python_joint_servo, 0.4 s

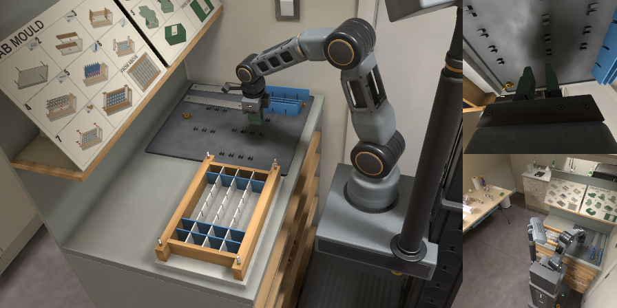R joints 15 13 110 -2 56 -17, 452 -115 97, 0 -4 -100, 5 -100 4, 21. Torso joints 439. Base. Camera 18 934 968, 34 -66 -67, -92 -37 -10
arm.servo_j([0.269, 0.229, 1.924, -0.042, 0.981, -0.299])
arm.gripper.move(0.021)
torso.move(0.439)
base.move(0.000, 0.000, 0.000)

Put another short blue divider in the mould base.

arm.servo_j([0.480, 0.346, 1.778, -0.059, 0.992, -0.511])
